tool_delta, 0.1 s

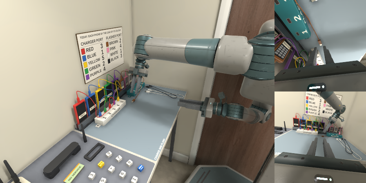R 238 456 736, -86 10 50, 50 -1 87, 26. L -30 496 949, -23 91 -36, 84 0 -54, 27. Base. Camera 569, -1 46 89, 100 1 0

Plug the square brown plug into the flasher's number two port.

R500500500 L500499502500499499500 B500500500
